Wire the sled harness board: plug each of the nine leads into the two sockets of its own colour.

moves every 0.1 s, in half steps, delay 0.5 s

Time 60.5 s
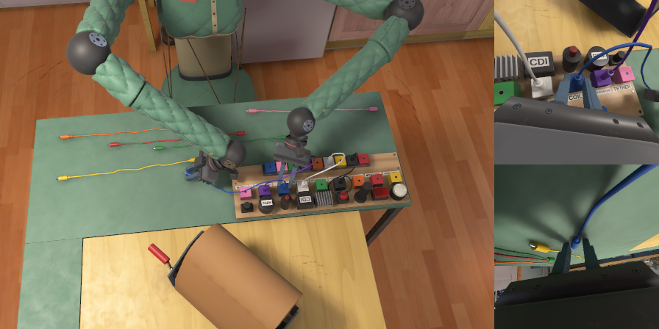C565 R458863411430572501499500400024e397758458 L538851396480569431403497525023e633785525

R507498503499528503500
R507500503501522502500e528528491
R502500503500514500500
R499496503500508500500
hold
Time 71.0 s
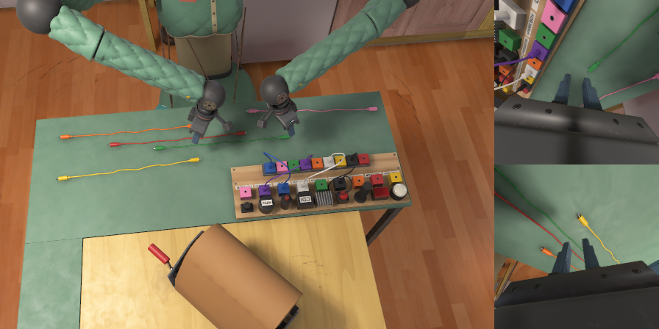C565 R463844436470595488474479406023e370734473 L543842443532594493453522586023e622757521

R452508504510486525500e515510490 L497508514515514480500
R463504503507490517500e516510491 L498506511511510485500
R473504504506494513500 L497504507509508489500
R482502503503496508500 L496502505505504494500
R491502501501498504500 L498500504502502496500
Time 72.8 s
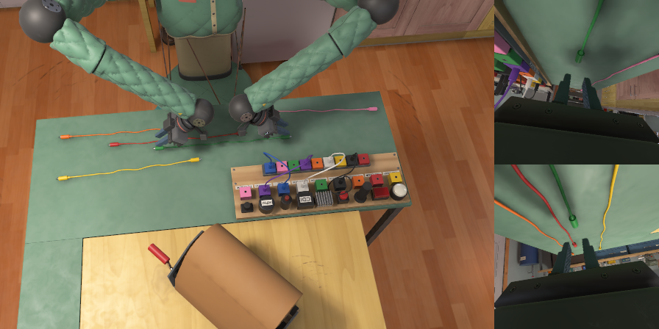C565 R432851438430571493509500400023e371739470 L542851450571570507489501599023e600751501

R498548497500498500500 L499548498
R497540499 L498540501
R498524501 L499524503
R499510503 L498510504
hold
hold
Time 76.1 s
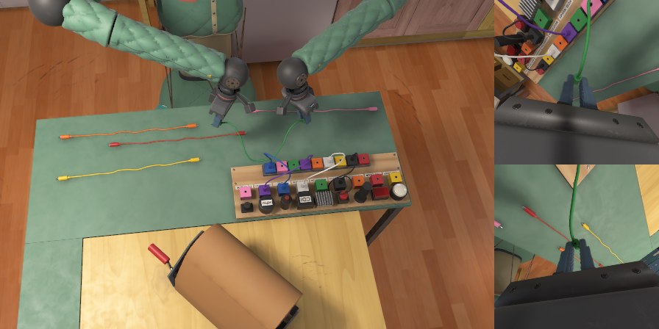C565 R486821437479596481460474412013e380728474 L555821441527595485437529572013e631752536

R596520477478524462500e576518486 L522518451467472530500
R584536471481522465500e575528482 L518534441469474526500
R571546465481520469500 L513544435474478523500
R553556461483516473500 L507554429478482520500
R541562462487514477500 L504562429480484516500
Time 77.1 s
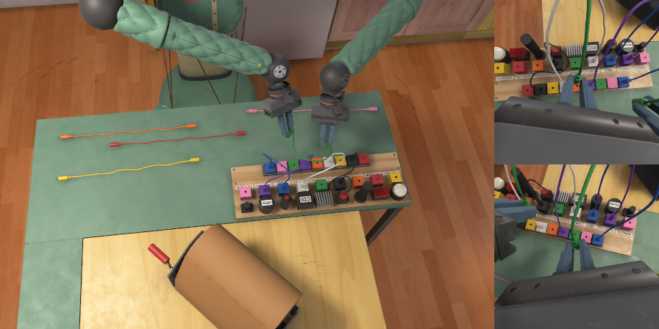C565 R541825428525579443413492451013e411730471 L569825417497578438401508514013e646774552

R500522493499502498500e518534487 L498520487498498501500
R499512498 L497510495
R498504501 L497504499
hold
hold
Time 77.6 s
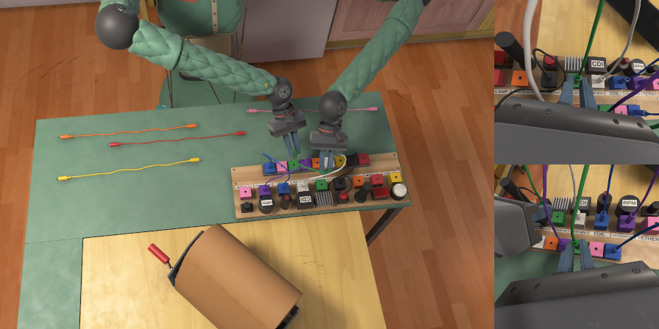C565 R547840419529571436409499458013e418742466 L569841402496571430400500505013e643780543

hold
hold
hold
hold
hold
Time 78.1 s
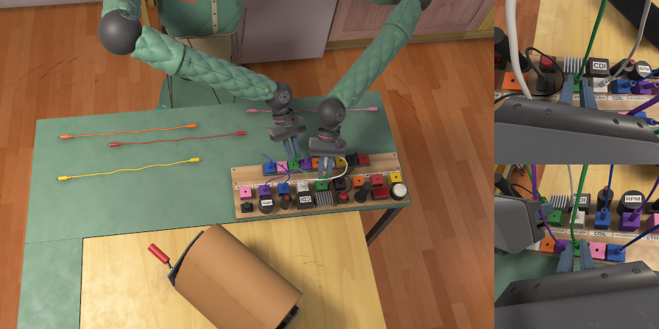C565 R547844418529571436409500459013e419744465 L569845400496571429400499504013e642781541

R497502502499500498500 L496502501
R498510501498500497500 L496506501
R497514499 L498510501
R498512501 L498508501
R498510501 L498510501
R498510501 L498510501
R499514498e514522493 L500514500
R499520498e516524491 L500520500
R500522500e516526491 L501526497
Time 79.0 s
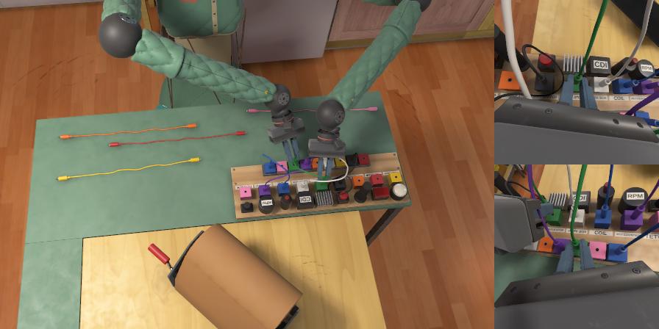C565 R547847417530570435409500459013e419747464 L569847400496571429400499504013e642782540

R501526497e513528491 L501528497
R501522497e512526492
Re508520494
R500512500 L499512498
R498506501 L499506498
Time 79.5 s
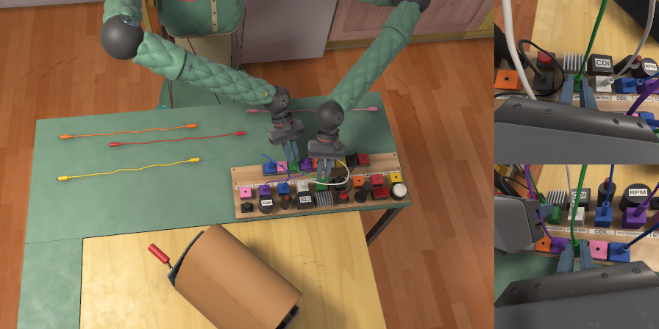C565 R547850417530569434409500459013e420749463 L569849400496570428400499504013e642783540

R497500502 L498500501
R498496504 L497496502
R498494504 L497494502
hold
hold
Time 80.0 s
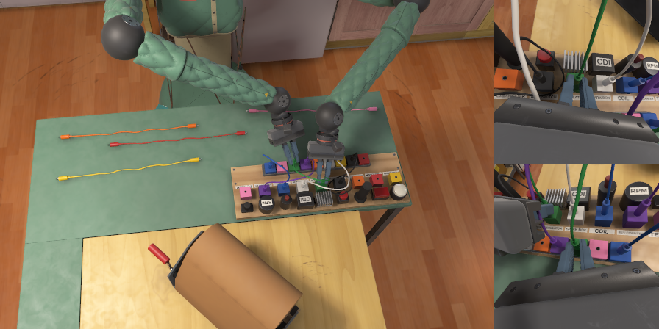C565 R547850417530569434409500459013e421750463 L569850400496570428400499505013e642785539

R498494504499500498510 L497494502499500498510
hold
hold
hold
hold
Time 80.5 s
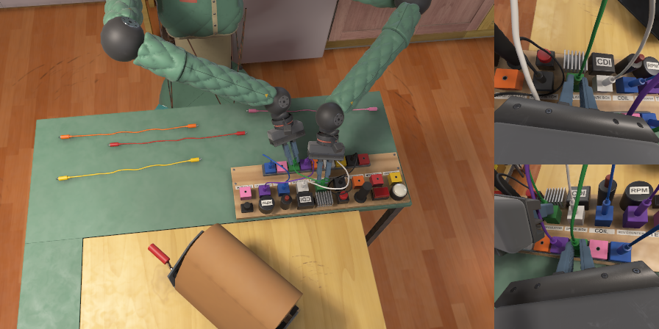C565 R547850417529570435409500459013e420749463 L569850400496571429400499504013e642784540

hold
L498498501
hold
hold
hold
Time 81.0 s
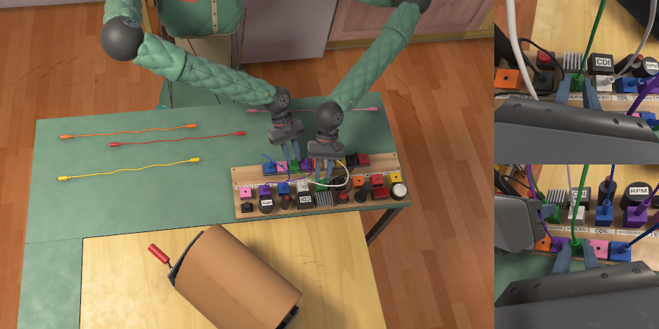C565 R547850418530569434409500459023e420749463 L569850400497570429400500504023e642784540

R496494505 L498494504
R495490506 L498490508e497494495
R494484512 L498482518
R491476518e502492503 L498470528
R490466524e500484507 L500458539
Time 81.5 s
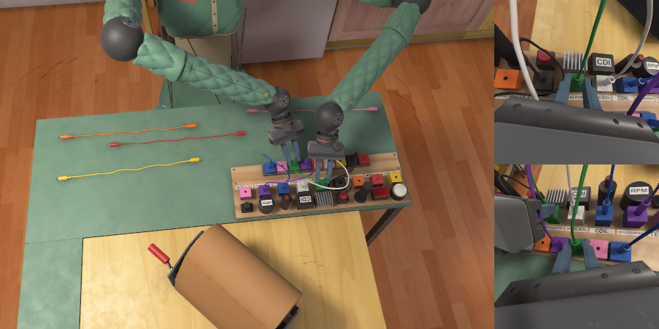C565 R547850417530570435409500459023e420749463 L569850400497570429400500504023e642784540

R489458527501498502500e496480508 L498448550
R480456531e487478509 L494442562502502499500
R468454532502498503500e478472510 L489438568505504497500
R454458532506494508500e465470512 L480442572508506494500
R440462529508492512500e457470512 L468448570510508490500
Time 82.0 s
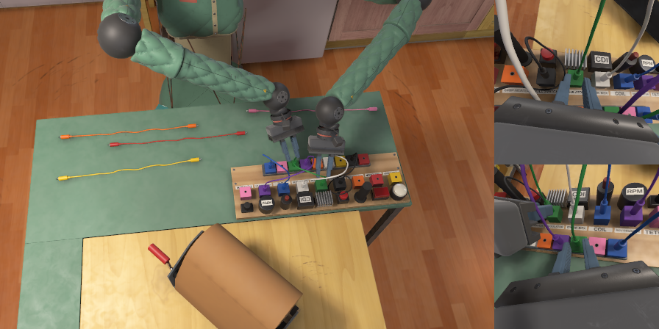C565 R546847420530570435409501459023e419747464 L569846404497570429400500504023e643782543

R425472525509490516500e448474512 L460460565514512488500
R412480524510488518500e439476513 L449470560517514486500
R398492522512486521500e429482513 L439486549519516482500
R386500518514484524500e421486513 L432496542521518481500
R375508516517482527500e419492513 L425506535524520478500
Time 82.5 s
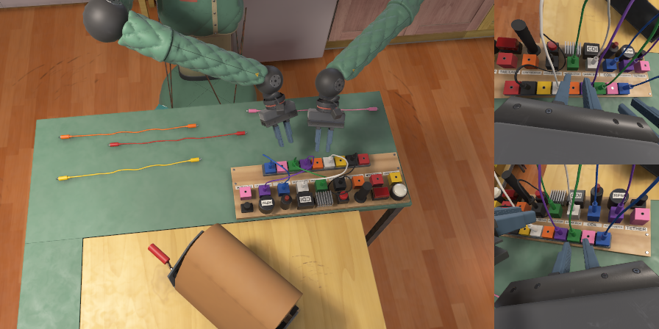C565 R538836428529573438410498456023e411736468 L567831421497573432400503508023e648779555

R372512516518482529500e418500511 L423514529524522478500
R365514516516482530500e413506512 L421518526526522477500
R365514516516482530500e416510512 L422520525526520477500
R364514514516482530500e420512514 L421518526523522477500
R365512513518482529500e422512517 L422518525523522477500
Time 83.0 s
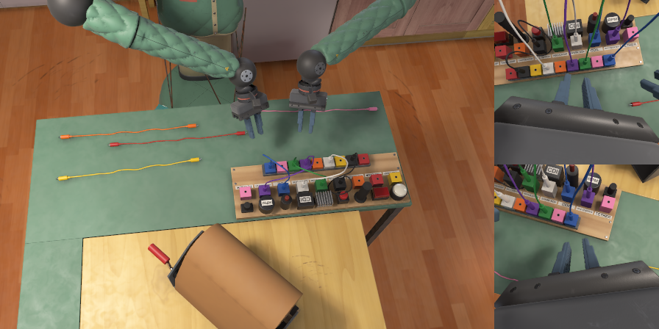C565 R512833433522583449418487444023e391728473 L552827434500583445404515523023e645771552

R367512515518480529500 L424518524524522478500
R368510513516480530500e409548505 L424516524524520478500
R363512512516482530500e407556506 L424518524526522477500
R363512512516482530500e405566507 L423516522525522476500
R365510513516482530500e411560513 L424516524524520478500
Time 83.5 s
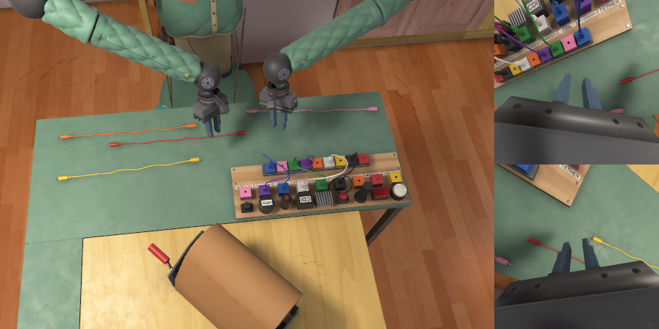C565 R477838437505593465435477428023e366727479 L531833441509593464416527547023e631759532

R364510514516482530500e411570515 L422516525524520478500
R364508511516482530500e420560521 L424516524524522478500
R364510511516482530500e421568523 L425516522523522477500
R364510511514480531500e427558528 L428514523523522477500
R367512512514480531500e441538534 L428516523524520478500
